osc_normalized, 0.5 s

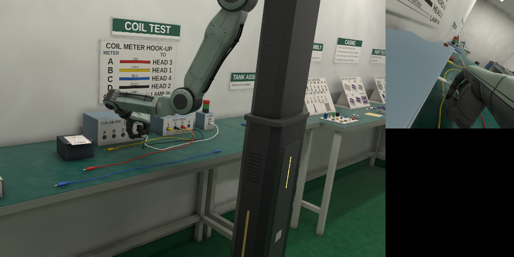R 581 -74 33, 10 -20 -97, -24 -96 17, 0, tips 18 44 127, 26 66 130, 8 54 76, -13 52 68. Base. Camera -566 1073 510, 57 -78 -25, -79 -60 8

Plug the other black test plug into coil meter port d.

[-0.025, 0.004, 0.002, 0.000, 0.000, 0.000, 0.99, 0.000, 0.000, 0.000, 0.000, 0.000, 0.000, 0.000, 0.000, 0.000, 0.000, 0.000, 0.000, 0.000, 0.000, 0.000]
